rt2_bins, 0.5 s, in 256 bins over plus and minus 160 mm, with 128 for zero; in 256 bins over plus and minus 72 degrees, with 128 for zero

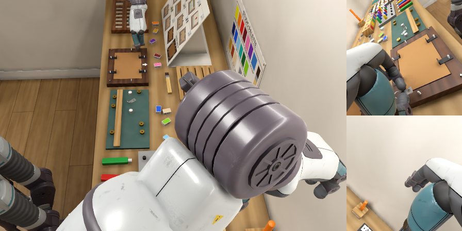R 518 -570 540, 0 0 -100, 100 0 0, 119, tips 21 -14 152, 30 130 154, 6 130 155. L 574 418 44, 0 -6 -100, 15 99 -6, 0, tips 24 -42 134, 27 -70 136, 9 -55 81. Base. Camera 285 -734 988, 25 60 -76, 94 -34 4

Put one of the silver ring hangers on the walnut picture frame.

0 128 128 128 128 128 128 0 128 128 128 128 128 128 128 128 128 129 128 127 128 128 129 255 128 128 128 128 128 128 128 128 128 128 128 128
